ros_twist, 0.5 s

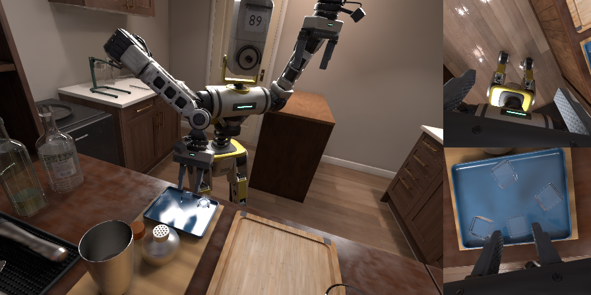R 342 -331 1040, 25 -23 -94, -66 -75 1, 40. L 338 50 1403, 0 0 -100, 0 -100 0, 110. Base. Camera 806 -524 1465, -74 46 -48, 47 87 11

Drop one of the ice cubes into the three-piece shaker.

right_twist: {linear: {x: 0.014, y: -0.011, z: -0.052}, angular: {x: 0.00, y: -0.01, z: 0.01}}
right_gripper: {position: 0.040}
left_twist: {linear: {x: 0.000, y: 0.000, z: 0.000}, angular: {x: 0.00, y: 0.00, z: 0.00}}
left_gripper: {position: 0.110}
cmd_vel: {linear: {x: 0.000, y: 0.000}, angular: {z: 0.000}}
